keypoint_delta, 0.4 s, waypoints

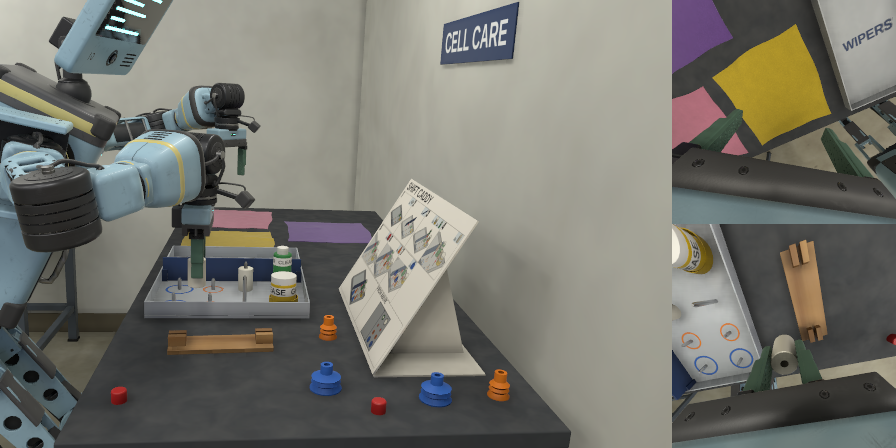R -232 336 1053, 0 100 0, 13 0 -99, 31. L -291 255 1677, 0 100 -1, -55 -1 -84, 110. Base. Camera 462, 1 22 97, 100 -5 0

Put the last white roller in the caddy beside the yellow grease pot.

R568510632502500496501500505 L500500500500500500500500500
